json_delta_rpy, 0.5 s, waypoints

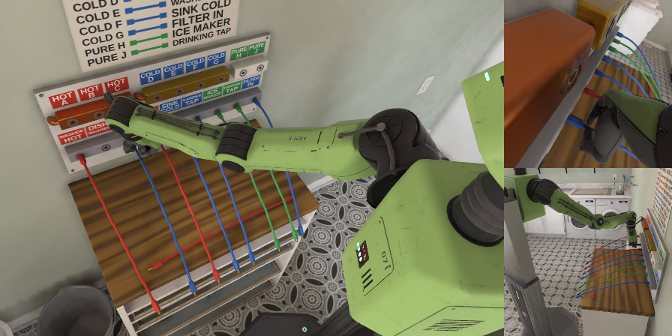R 577 -463 1018, 42 3 -91, -78 -49 -37, 1, tips 17 35 106, 19 58 107, 6 43 71, -10 40 62. Base. Camera 366 218 1904, -11 -59 -80, -99 1 13

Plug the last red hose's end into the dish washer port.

{"arm": {"position": {"x": -1.1, "y": -1.4, "z": 2.5}, "rotation": {"roll": 0.1, "pitch": 0.2, "yaw": 0.0}, "grip": 0.10, "thumb": {"thumb_x": 0.5, "thumb_y": -6.8, "thumb_z": 1.0}, "index": {"index_x": -1.3, "index_y": 5.5, "index_z": 0.3}, "middle": {"middle_x": 0.2, "middle_y": 0.1, "middle_z": 2.6}, "ring": {"ring_x": 0.0, "ring_y": 0.1, "ring_z": 4.1}}, "base": {"forward": -0.1, "left": 0.0, "turn_left": 0.0}}
